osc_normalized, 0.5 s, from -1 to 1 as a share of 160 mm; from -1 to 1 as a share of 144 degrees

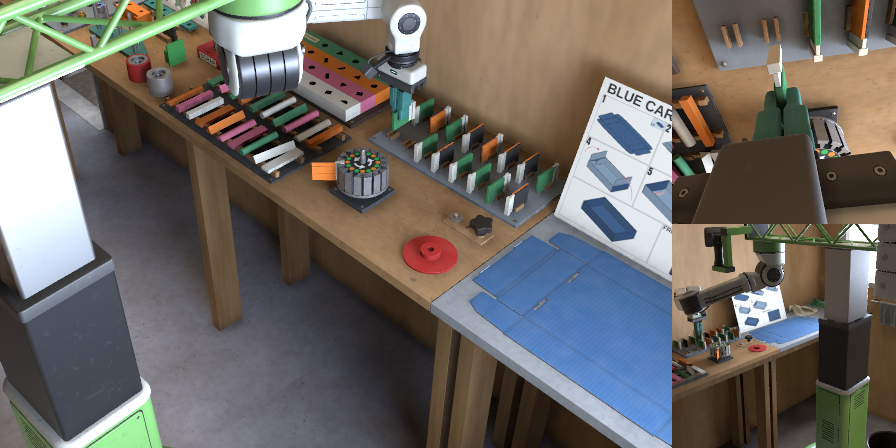R 786 106 116, 0 0 -100, 1 -100 0, 7. Base. Camera -415 -911 1161, 53 54 -65, 70 -71 -1

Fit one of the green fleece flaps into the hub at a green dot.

[-0.831, -0.197, 0.333, -0.015, 0.010, 0.083, 1.00, 0.000, 0.000, 0.000]
